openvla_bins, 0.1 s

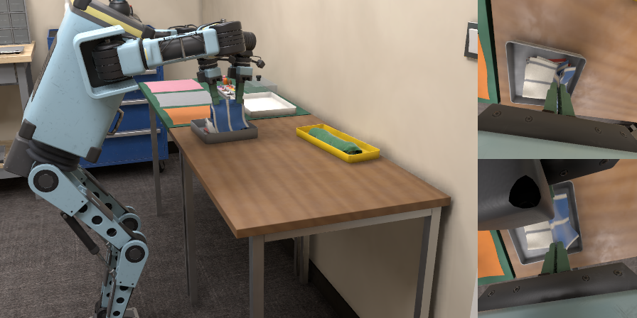R -83 -206 1963, 18 94 30, 35 22 -91, 2. L 0 -213 1994, -8 98 20, 35 22 -91, 4. Base. Camera 1381, -1 -94 -34

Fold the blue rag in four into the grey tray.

127 127 128 128 128 128 4 128 128 129 127 128 127 2 128 128 128
